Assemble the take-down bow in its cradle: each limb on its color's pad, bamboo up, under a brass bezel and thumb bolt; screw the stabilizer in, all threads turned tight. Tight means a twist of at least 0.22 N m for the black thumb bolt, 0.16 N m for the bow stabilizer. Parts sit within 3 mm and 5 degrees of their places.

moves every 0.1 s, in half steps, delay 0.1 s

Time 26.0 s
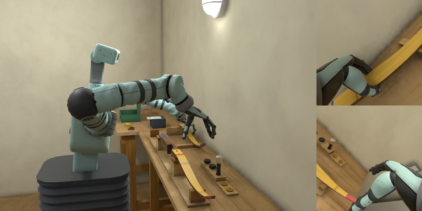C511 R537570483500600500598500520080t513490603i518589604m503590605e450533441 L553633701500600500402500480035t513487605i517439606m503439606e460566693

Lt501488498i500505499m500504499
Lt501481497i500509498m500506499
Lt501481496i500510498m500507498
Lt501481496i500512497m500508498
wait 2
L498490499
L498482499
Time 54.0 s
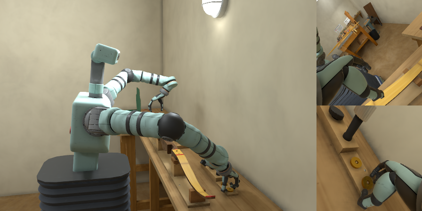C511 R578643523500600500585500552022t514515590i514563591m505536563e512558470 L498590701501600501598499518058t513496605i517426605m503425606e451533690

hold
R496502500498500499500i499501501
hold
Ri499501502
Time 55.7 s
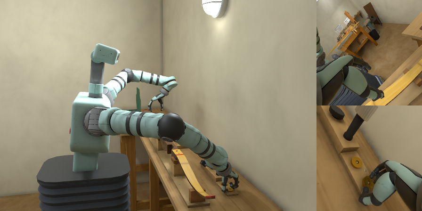C511 R578643524501600500585500552014t514520590i514557591m505537559e512558470 L498590701501600501598499518058t513496605i517426605m503425606e451533690

Ri500496499m500500497
hold
R498498499
Rt501503499m500501498
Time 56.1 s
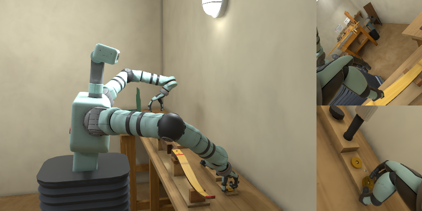C511 R578643524500600500585500552013t514521590i514557591m505537556e512558470 L498590701501600501598499518058t513496605i517426605m503425606e451533690

R499496497
R497488497
R496476499
R494462500
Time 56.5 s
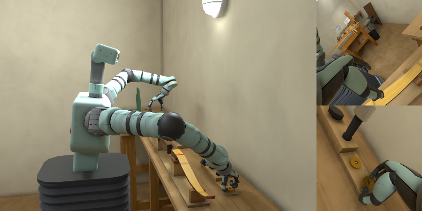C511 R578642523500600499585500552014t515521590i514557591m505538554e512558470 L498590701501600501598499518058t513496605i517426605m503425606e451533690

R489452500
R477440504
R464430505
R447422509502498501500
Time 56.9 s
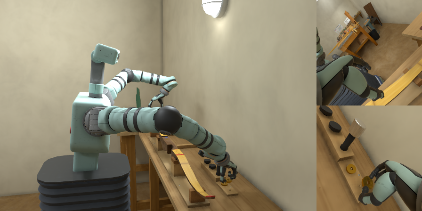C511 R575631524501600499585500552014t515521590i514557591m505538554e510552467 L498590701501600501598499518058t513496605i517426605m503425606e451533690

R435420511502496501500
R429422517499496502500
R428430525
R432446542499498502500
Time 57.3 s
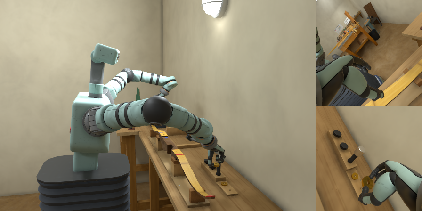C511 R561614527501600500584499554014t515521590i514557591m505538554e501542460 L498590701501600501598499518058t513496605i517426605m503425606e451533690

R436460559
R438474575
R438486585499498502500t499503499i501495499e536484546
R444490592500496500500e543482560
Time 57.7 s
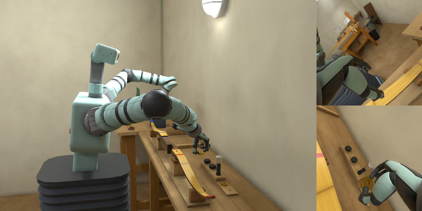C511 R548607541501600499584500554014t515521590i514557591m505538554e501538462 L498590701501600501598499518058t513496605i517426605m503425606e451533690

R448490593502494501500
R454492596502490501500
R459496598500488500500
R465496600500486500500
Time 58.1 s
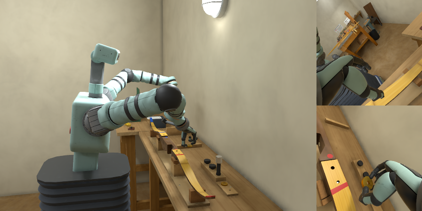C511 R536606565500600499580500560013t514521591i515557592m505538554e513535481 L498590701501600501598499518058t513496605i517426605m503425606e451533690

R467496601502486501500
R465496600502486501500
R465496600503484499500
R465498600503484499500
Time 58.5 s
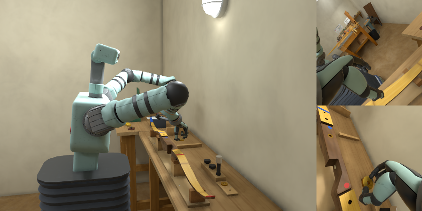C511 R529606588500600499573500568013t514521591i515557592m505538554e519535502 L498591701501600501598499518058t513496605i517426605m503425606e451533690

R465496600502486501500
R467496599500486500500
R467496599501486498500
R467498599503486499500
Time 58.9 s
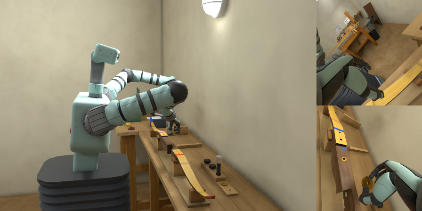C511 R521606610500600498565501576013t514521591i515557592m505538554e519536523 L498591701501600501598499518058t513496605i517426605m503425606e451533690

R469502600503486499500
R469506600503488499500
R472510599503490499500
R476514589503492499500
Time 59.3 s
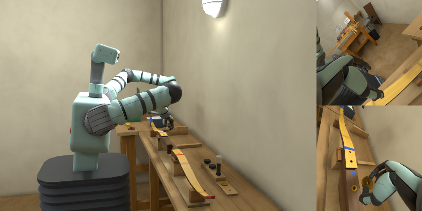C511 R514608633500600498558501581013t514521591i515557592m505538554e514541544 L498591701501600501598499518058t513496605i517426605m503425606e451533690

R480514578503494499500
R487510555
R493504534504498500500
R497500514
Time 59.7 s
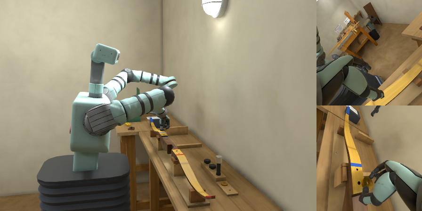C511 R511611645500600498556501583013t514521591i515557592m505538554e509545554 L498591701501600501598499518058t513496605i517426605m503425606e451533690

hold
hold
R499496497501500498500
hold
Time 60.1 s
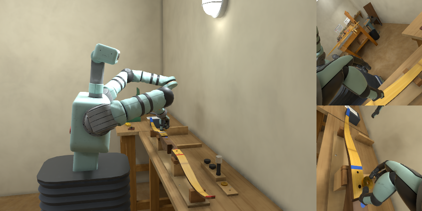C511 R511611647500600500556500583013t514521591i515557592m505538554e508547556 L498590701501600501598499518058t513496605i517426605m503425606e451533690

R499498497
R497506497
R495514496
R494520493
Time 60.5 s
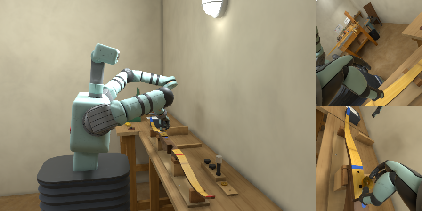C511 R511612647500600500556500583013t514521591i515557592m505538554e508547556 L498591701501600501598499518058t513496605i517426605m503425606e451533690

R494522493500498500500
R495516496
R497508497
hold
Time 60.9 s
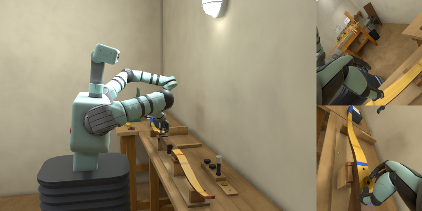C511 R510617646500600500555500584013t514521591i515557592m505538554e508550556 L498591701501600501598499518058t513496605i517426605m503425606e451533690

R499498497
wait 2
Rt500501499i500498499
Rt500499500i500499500
Ri500501500
